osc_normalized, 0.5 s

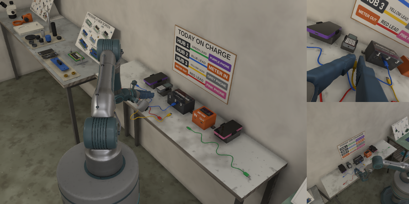R 456 525 910, 92 17 -35, 24 -96 14, 8. Base. Camera -144 -932 2024, 31 74 -59, 93 -38 1

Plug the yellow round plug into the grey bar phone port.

[-0.022, 0.199, -0.004, -0.006, -0.001, 0.016, 0.81, 0.000, 0.000, 0.000]
